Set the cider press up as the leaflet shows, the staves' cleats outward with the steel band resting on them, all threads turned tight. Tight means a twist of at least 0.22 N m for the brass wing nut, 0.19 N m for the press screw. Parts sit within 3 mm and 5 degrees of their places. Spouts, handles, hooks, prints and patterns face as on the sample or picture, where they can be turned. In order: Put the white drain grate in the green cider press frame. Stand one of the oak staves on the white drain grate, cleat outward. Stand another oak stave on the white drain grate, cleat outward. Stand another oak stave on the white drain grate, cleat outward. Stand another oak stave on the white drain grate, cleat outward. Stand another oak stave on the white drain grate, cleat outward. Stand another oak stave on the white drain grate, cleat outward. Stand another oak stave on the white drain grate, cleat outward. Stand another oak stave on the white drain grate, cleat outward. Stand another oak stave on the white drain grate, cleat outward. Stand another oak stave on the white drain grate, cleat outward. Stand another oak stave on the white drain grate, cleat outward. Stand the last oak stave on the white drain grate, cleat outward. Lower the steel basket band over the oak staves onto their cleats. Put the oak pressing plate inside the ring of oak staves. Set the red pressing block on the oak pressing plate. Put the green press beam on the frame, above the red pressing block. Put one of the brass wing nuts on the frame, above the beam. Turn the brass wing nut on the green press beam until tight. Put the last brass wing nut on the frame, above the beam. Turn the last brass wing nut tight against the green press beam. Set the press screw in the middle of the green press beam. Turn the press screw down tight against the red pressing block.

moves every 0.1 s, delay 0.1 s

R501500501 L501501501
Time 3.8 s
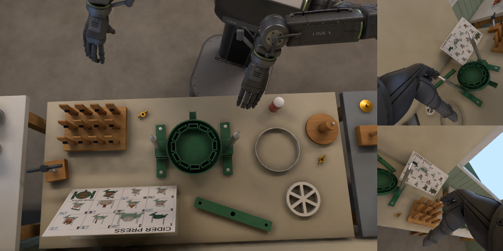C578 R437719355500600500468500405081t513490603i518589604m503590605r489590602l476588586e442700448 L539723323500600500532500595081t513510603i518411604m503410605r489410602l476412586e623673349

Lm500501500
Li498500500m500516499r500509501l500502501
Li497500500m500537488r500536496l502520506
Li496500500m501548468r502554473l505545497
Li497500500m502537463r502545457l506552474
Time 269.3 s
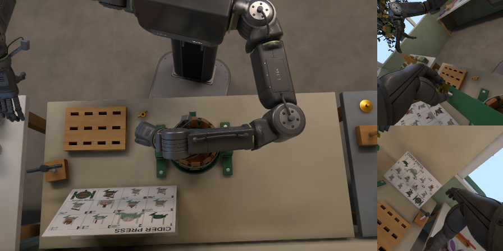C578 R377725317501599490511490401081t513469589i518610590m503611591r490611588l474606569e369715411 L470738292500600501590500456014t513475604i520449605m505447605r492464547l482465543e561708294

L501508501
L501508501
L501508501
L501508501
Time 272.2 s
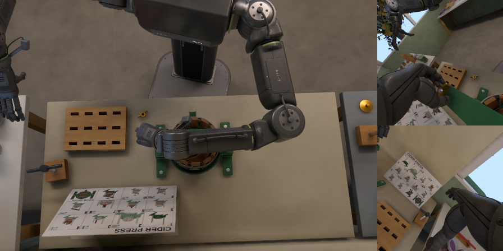C578 R377725317501599490511490401081t513469589i518610590m503611591r490611588l474606569e369715411 L470743292500600501590500457029t512482605i520441605m505440605r492466554l482467549e561711294

L501491500r500500502l500500501
L501483501l500500501
L501478501
L501479501
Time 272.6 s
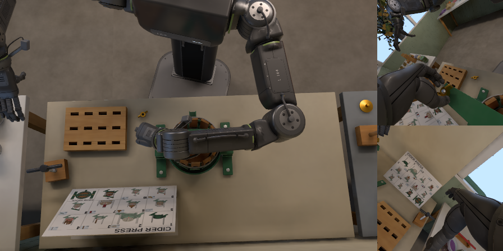C578 R377725317501599490511490401081t513469589i518610590m503611591r490611588l474606569e369715411 L470739292500600501590500457029t512482605i520441605m505440605r492466555l482467550e561709294

hold
L501494501
hold
hold
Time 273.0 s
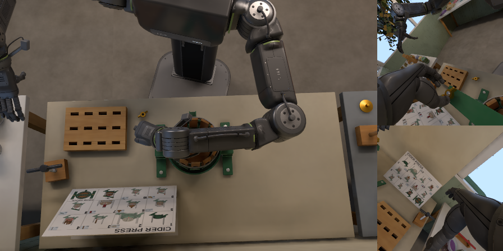C578 R377725317501599490511490401081t513469589i518610590m503611591r490611588l474606569e369715411 L470735292500600501590500457029t512482605i520441605m505440605r492466556l482467550e561707294

hold
Li500499500
Lt510495500i501491501m501497501
Lt531481495i502472498m501483503r499501511l500500502
Lt543464483i502453487m500455497r497481539l498495522
Lt535451469i501454480m498441484r494438542l490469537
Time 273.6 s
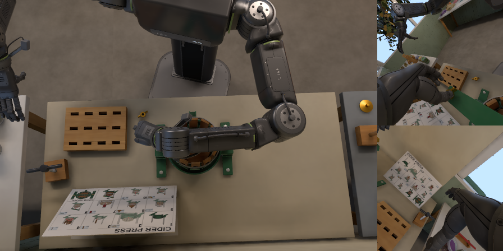C578 R377725317501599490511490401081t513469589i518610590m503611591r490611588l474606569e369715411 L470735292500600501590500457036t541467601i522415604m506422609r491467570l484467555e561707294

Lt507447462i500466479m498454482r494413514l482438524
Lm498474482r496428489l485435501
Lt489480484l494460489
Lt493495497i498505506m500501500r500491492l499486490
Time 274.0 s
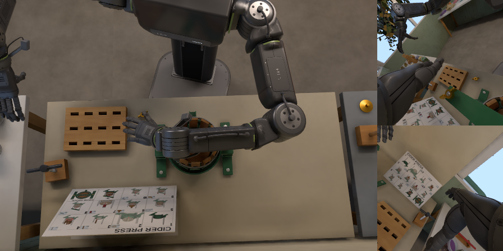C578 R377725317501599490511490401081t513469589i518610590m503611591r490611588l474606569e369715411 L470735292500600501590500457025t551416564i522381583m503374589r485381585l466402577e561707294

Lt497509506i493529521m499530516r500515510l501501500
Lt492522511i492557525m500572508r503558515l505528511
Lt483534509i495567515m501581479r506582488l513560499
Lt473539498i499552503m502558462r506567461l514561477
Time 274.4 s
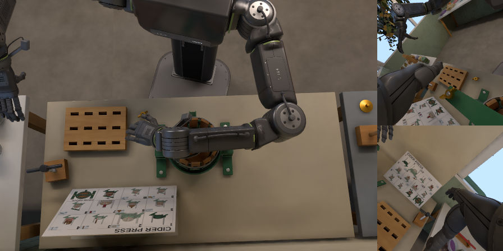C578 R377725317501599490511490401081t513469589i518610590m503611591r490611588l474606569e369715411 L470735292500600501590500457000t541433574i514431608m503441598r488434598l474429587e561707294

Lr504533461l506538465
Ll504511473
Lt494504497i500504499m501502494r500501494l503501489
L501501501500499501500t498502498m500500495r500500496l501500496
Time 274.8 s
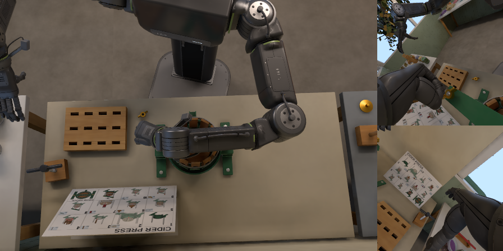C578 R377725317501599490511490401081t513469589i518610590m503611591r490611588l474606569e369715411 L470735292500600501590500457000t519461568i514457605m505463566r492467559l480467552e561707294

L505502497504494506500t499502499i500502499r500499496
L510504492509487512500l501500499
L515506487512482518500t499501500
L517509486513480521500i500501500
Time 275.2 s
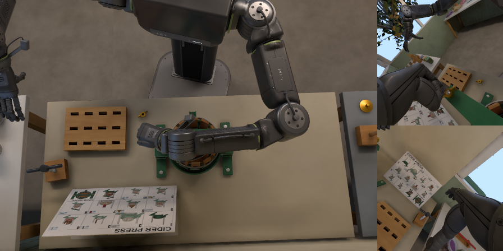C578 R377725317501599490511489401081t513469589i518610590m503611591r490611588l474606569e369715411 L471736290489599507594513468000t518463567i514460604m505463562r492466555l481468550e567712296

L514516489511483518500i500502500e537526515
L509523492507488513500i500501500
L498521491504493507500
L487514490i500499500
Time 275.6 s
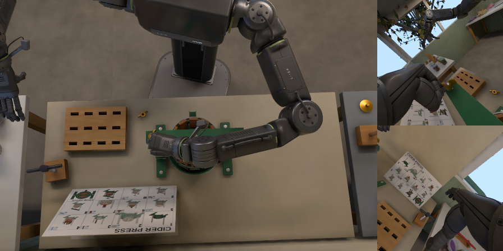C578 R377725317501599490511489401081t513469589i518610590m503611591r490611588l474606569e369715411 L474742287471595513594531485000t518463567i515460604m505463562r492466555l481468550e577719300

L478507495
L474503503
L477501515
L484500524i500499501
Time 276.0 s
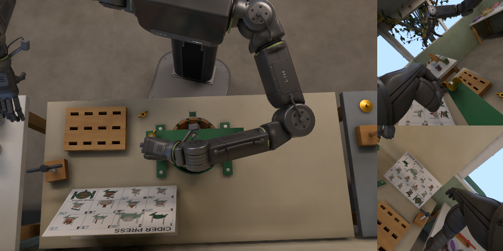C578 R377725316501599490511490401081t513469589i518610590m503611591r490611588l474606569e369715411 L466743286470594514594532486000t518463567i515463603m505463562r492466555l481468550e570721298

L495500529
L506501530i499498501e512495503
L518501524i499496501e522496507
L527501516e528498510
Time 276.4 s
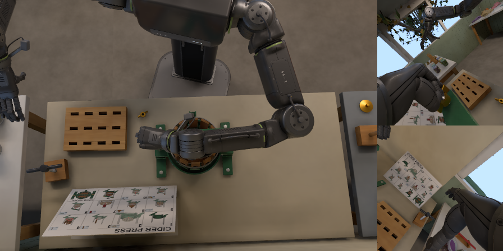C578 R377725317501599490511490401081t513469589i518610590m503611591r490611588l474606569e369715411 L466743295470594513594532486000t518463567i514459605m505463562r492466555l481468550e573719298

L530501503i500498500e527500511
L528501491e523502510
L521501480e513501506
L511501474
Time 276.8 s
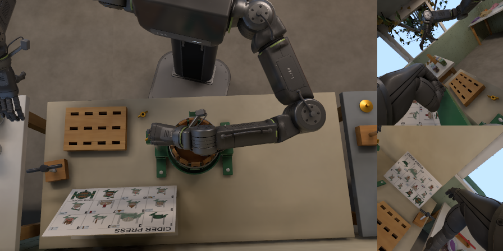C578 R377725317501599490511489401081t513469589i518610590m503611591r490611588l474606569e369715411 L475743294470594513594532486000t518463567i515459605m505463562r492466555l481468550e580720302

L499501472
L488501475
L478501483
L473501494i499497501
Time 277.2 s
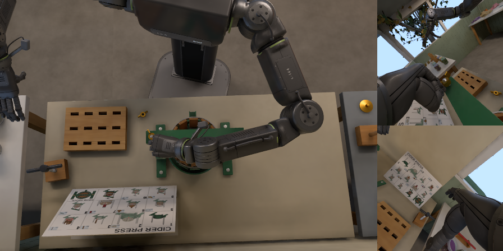C578 R377725317501599490511490401081t513469589i518610590m503611591r490611588l474606569e369715411 L473743285470594514594532486000t518463567i515462604m505463562r492466555l481468550e576721300

L473501507i499497501
L477501518
L486500526i499495501
L497501530e506495501
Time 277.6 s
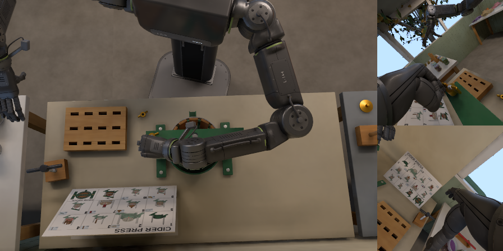C578 R377725316501599490511490401081t513469589i518610590m503611591r490611588l474606569e369715411 L465744288470594514594532486000t518463567i515460604m505463562r492466555l481468550e570720297

L510501528i499496501e515494504
L521501523i499495501
L528501512
L530501501
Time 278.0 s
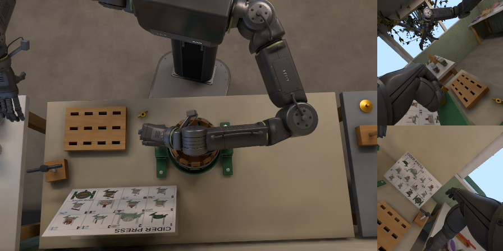C578 R377725317501599490511489401081t513469589i518610590m503611591r490611588l474606569e369715411 L469744296470594513594532486000t518463567i514458605m505463562r492466555l481468550e576719299

L526501488i499499500
L520501478
L508501473
L497501472i499500500
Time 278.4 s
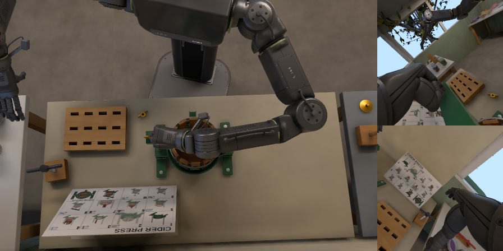C578 R377725317501599490511489401081t513469589i518610590m503611591r490611588l474606569e369715411 L476744291470594514594532486000t518463567i514459605m505463562r492466555l481468550e580720302

L484501478i499499500
L476501485
L472501497e475496490
L473501509
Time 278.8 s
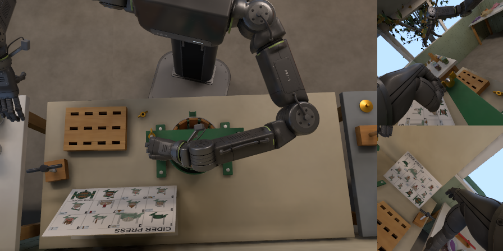C578 R377725316501599490511490401081t513469589i518610590m503611591r490611588l474606569e369715411 L470744285470594514594532486000t518463567i515462604m505463562r492466555l481468550e573721299

L480501520i499496501
L489501528
L502501530i499495501
L513501528
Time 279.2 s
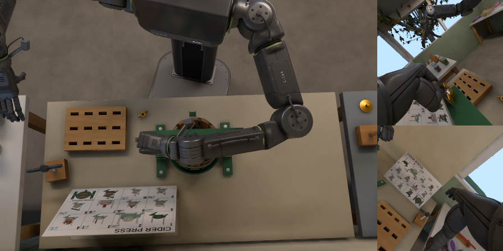C578 R377725316501599490511490401081t513469589i518610590m503611591r490611588l474606569e369715411 L465744291470594513594532486000t517463567i515461604m505463562r492466555l481468550e571719298

L523501520i499495501
L529501510i499495501
L529501497
L525501486
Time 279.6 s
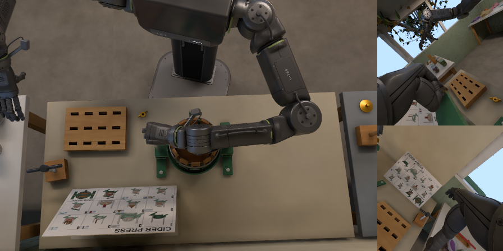C578 R377725317501599490511489401081t513469589i518610590m503611591r490611588l474606569e369715411 L472744296470594513594532486000t518463567i514457605m505463562r492466555l481468550e578720301

L516501477i499498500e507499503
L506501471
L493501473
L482501478
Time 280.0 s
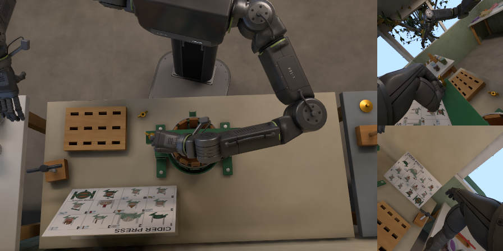C578 R377725317501599490511489401081t513469589i518610590m503611591r490611588l474606569e369715411 L475744288470594514594532486000t518463567i514459605m505463562r492466555l481468550e579720301

L475501489
L472501500i499495501
L475500513
L481500522
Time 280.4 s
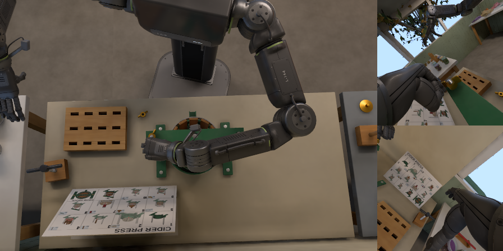C578 R377725316501599490511490401081t513469589i518610590m503611591r490611588l474606569e369715411 L467744286470594514594532486000t518463567i515461604m505463562r492466555l481468550e571720298

L492501529i498493501
L504501530i498493501e512494503
L516501526i498493501
L525501518
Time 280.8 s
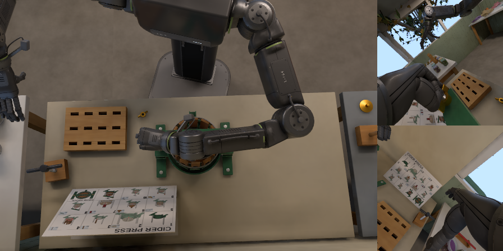C578 R377725317501599490511490401081t513469589i518610590m503611591r490611588l474606569e369715411 L466744294470594513594532486000t518463567i514457606m505463562r492466555l481468550e573719298

L529501506
L529501494i499497500
L523501482i499498500
L514501475
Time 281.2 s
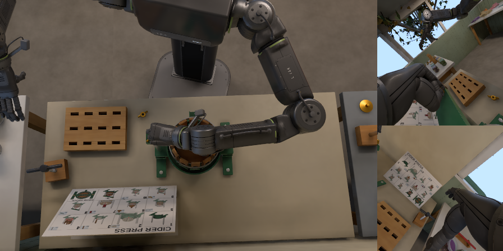C578 R377725317501599490511489401081t513469589i518610590m503611591r490611588l474606569e369715411 L474744294470594513594532486000t518463567i514454606m505463562r492466555l481468550e580719301

L502502471
L491501471i499499500
L480501480i499499500
L473501491i499498500e473497489
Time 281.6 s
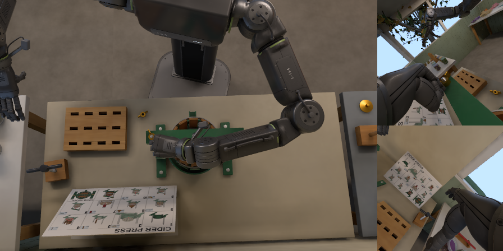C578 R377725317501599490511490401081t513469589i518610590m503611591r490611588l474606569e369715411 L473745285470594514594532486000t518463567i514458605m505463562r492466555l481468550e576721300

L475501501i499497500
L481500507
L488500509
L492501510i498492502
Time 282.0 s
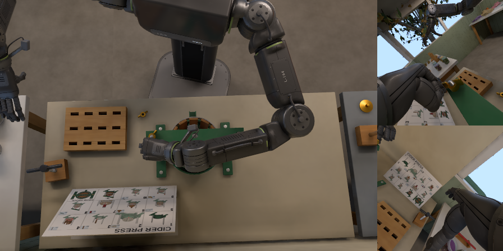C578 R377725316501599490511490401081t513469589i518610590m503611591r490611588l474606569e369715411 L467745285470594514594532486000t518463567i515464603m505463562r492466555l481468550e571720298

L494501510i498490502
L495501511i498489503
L496501514i498488503
L496501517i497487503
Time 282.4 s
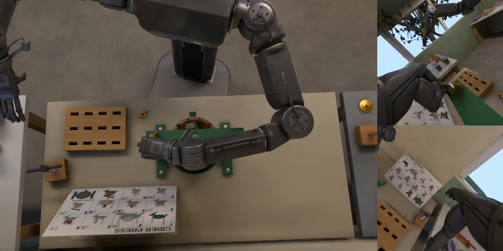C578 R378725316501599490511490401081t513469589i518610590m503611591r490611588l474606569e369715411 L466745286470594513594532486000t518463568i515464603m505463562r492466555l481468550e570720297

L497501519i497486503
L497501521i497486503
Li497486503
Li498488503
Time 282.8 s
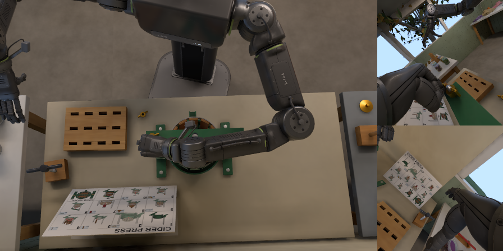C578 R377725315501599490511490401081t513469589i518610590m503611591r490611588l474606569e369715412 L466745288470594513594532487000t518463567i515461604m505463562r492466555l481468550e571719298

Li498487502
Li497487502
Li497486503
hold
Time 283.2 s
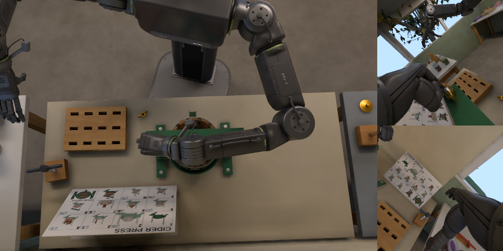C578 R377725316501599490511490401081t513469589i518610590m503611591r490611588l474606569e369715412 L465745289470594513594532487000t518463567i514459605m505463562r492466555l481468550e571719298

Li498487502
L498501508i498487502
L499501501
L500499496
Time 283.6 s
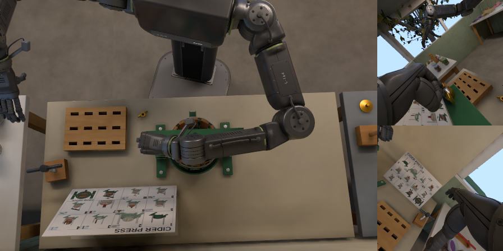C578 R377725316501599490511490401081t513469589i518610590m503611591r490611588l474606569e369715412 L465745289470594514594532486000t518463567i514458605m505463562r492466555l481468550e571719298

L501492494i498487502
L501485494i498490501
L502475495i500500499e497484497
L502472497i501507499
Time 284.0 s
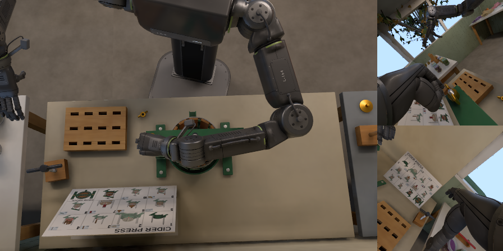C578 R377725317501599490511489401081t513469589i518610590m503611591r490611588l474606569e369715412 L465740287470594514594532486000t518463567i513450607m505463562r492466555l481468550e570718297

L501478500i501508498
L501488501i501506498
hold
hold
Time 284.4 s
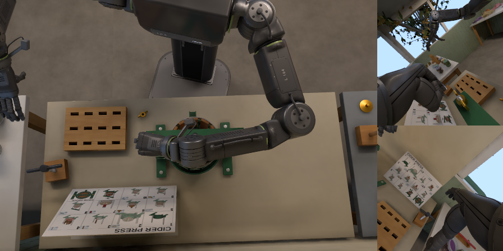C578 R377725317501599490511489401081t513469589i518610590m503611591r490611588l474606569e369715411 L465735287470594514594532486000t518463567i514459605m505463562r492466555l481468550e570715297

Li500503499
hold
Rt500501501i500498502
Rt500505505i501493507m501496504r499491505l500497503 Li500501500
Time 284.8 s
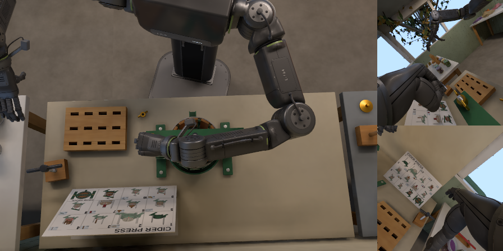C578 R377725317501599490511490401081t513469589i518610590m503611591r490611588l474606569e369715411 L466735287470594514594532486000t518463567i515462604m505463562r492466555l481468550e570715297

Rt501511510i502487511m502489509r499455508l501480516 Li500499500
Rt500516512i502481513m502484512r501428486l505445514 Li500498501
Rt501516509m501483510r502436464l508432488
Rt499511505r503465463l507448468
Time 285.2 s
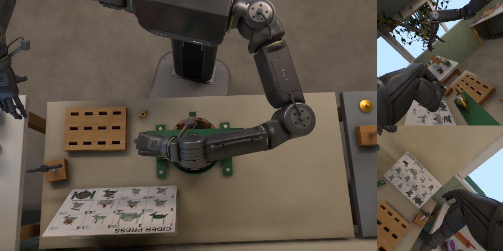C578 R377725317501599490511490401081t514484601i520592603m505596603r490542579l479554585e369715411 L466735287470594514594532486000t518463567i515461604m505463562r492466555l481468550e570715297

Rl503479467
Rr501499495l500497483
Ri500497501m500497500r500500496l501500493
R506507499t500506501i500489501m500492500l501500497 L509500500500497500500
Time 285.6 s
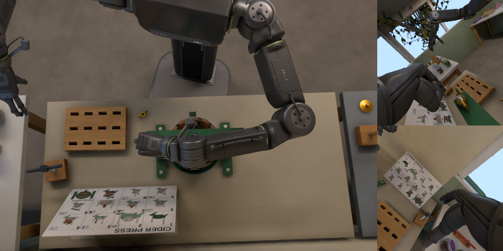C578 R377725317501599490511490401081t513489603i520589604m505590605r492534558l482533551e369715411 L466735287470594514594532486000t518463567i515460605m505463562r492466555l481468550e570715297

R514518497t500512501i500485501m500487500 L522498498499494499500
R526534493i500487501m500487501e501499503 L541496495499488498500
R536550490t500512500i500488500m501487501e500495504 L559494492498483497500
R542563489t500512500i500488500m501488500e499491501 L573494490498478496500
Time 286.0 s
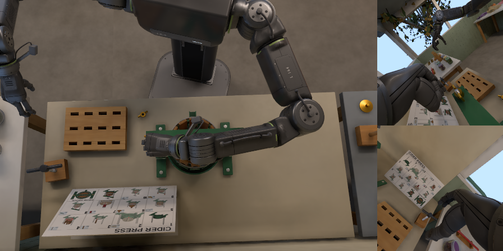C578 R383734314501599490511490401060t513502604i520573606m505575605r492534556l482533550e369715412 L476733285470595509595530496000t518463567i515460605m505463562r492466555l481468550e580712301

R545573490t500513500i500490500m500488500e498490494 L581493489498476495500
R543578492501492500500t500513500i500495500m500488500e495488484 L584492489499474494500
R541582493504481500500t500510500i500495500m500495500 L585492488499473494500
R538584497506471501500t500503500i500496500m500495500 L586492488500472494500
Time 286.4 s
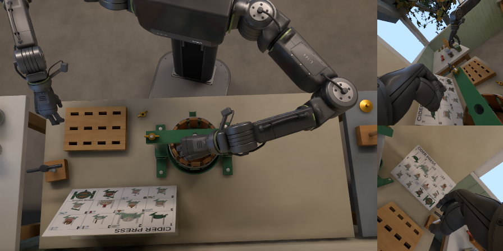C578 R397758311501600492518492402033t513517605i520563606m505561606r492534556l482533550e368711408 L502731281474597499594525523000t518463567i515460605m505463562r492466555l481468550e602708316

R538585500507466502500t500503500e494494451 L586492488500472494500e534494540
R544580506506470502500t500504499i500497499m500495499e496503451 L587492488501472493500e539492558
R553572513504479502500t500499500i500499500m500499500 L587492488501472493500
R564559521502488501500t500501500 L588492488501471494500
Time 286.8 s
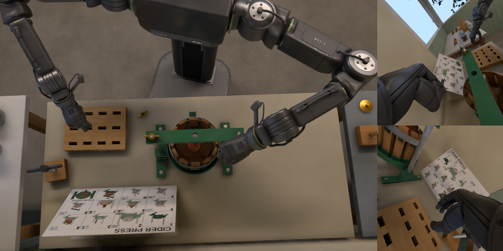C578 R410784312500600499549500413026t513520604i520559605m505558605r492534556l482533550e367710393 L530728277482598493584519551000t518463567i515460605m505463562r492466555l481468550e615706335

R573546528501494500500 L587492488501472494500
R578535532m500501500 L584493487502473494500
R580529533 L579493488502475495500
R572531530 L566494490502479496500
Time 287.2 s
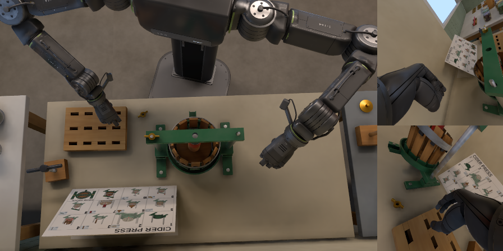C578 R434797322499600501554502416027t513520604i520559606m505559605r492534556l482533550e369719381 L558726273490599491566513574000t518463567i515460605m505463562r492466555l481468550e621706351

R560536525 L551495492502484496500
R542541518e517541476 L533497495
R524542510e514533485 L517499498501495498500
R511533505e510522492
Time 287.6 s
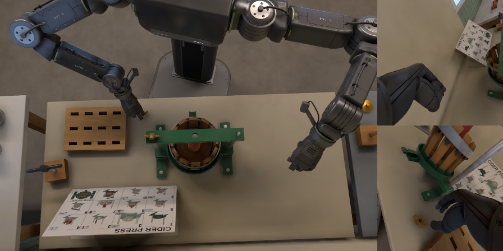C578 R450809329500600501553501415027t513520604i520559606m505559605r492534556l482533550e374733373 L571724271494599492555510583000t518463567i515460605m505463562r492466555l481468550e622705355

R503520503e505511497
hold
hold
hold
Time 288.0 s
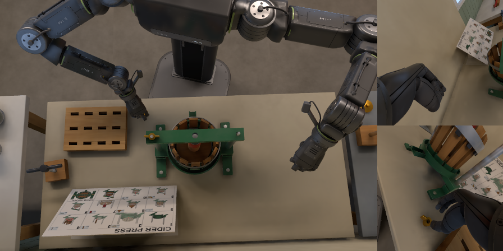C578 R451814330500600500553500415027t513520604i520559606m505559605r492534556l482533550e375735372 L572724271495600492555510583000t518463567i515460605m505463562r492466555l481468550e622706355

hold
hold
hold
L499501501
hold
hold
L499501500
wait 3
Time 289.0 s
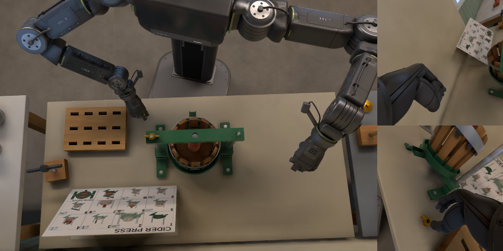C578 R451814330500600500553500415027t513520604i520559606m505559605r492534556l482533550e375735372 L571724271495600492555510583000t518463567i515460605m505463562r492466555l481468550e622706355

R500509501
R499517501499499500500
R499524501
R499527501
R499527500500499500500
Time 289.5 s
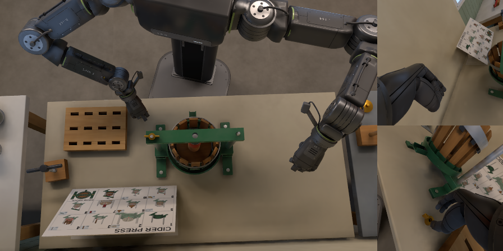C578 R451819330500600500554500416027t513520604i520559606m505559605r492534556l482533550e377739372 L571724271495600492555510583000t518463567i515460605m505463562r492466555l481468550e622706355

R500524500
R500516501
R500509501
hold
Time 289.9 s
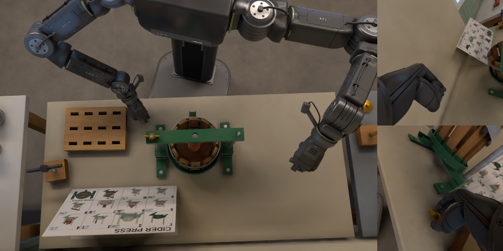C578 R450826330500600500554500416027t513520604i520559606m505559605r492534556l482533550e379742372 L571724271495600492555510583000t518463567i515460605m505463562r492466555l481468550e622706355

hold
hold
Rt500502500i500496500m500497500
Rt500505500i500494500m500495500
Ri500494500m500495500
